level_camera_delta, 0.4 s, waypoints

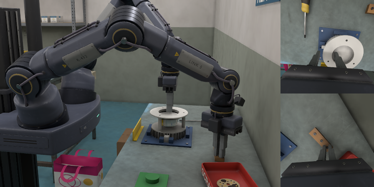R 238 391 840, 1 100 1, 70 0 -72, 8. L 110 319 1083, 0 100 0, -17 0 -99, 47. Base. Camera 415, 0 24 97, 100 0 0

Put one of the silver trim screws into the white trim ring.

R500463501500500500493 L511467506500501500497
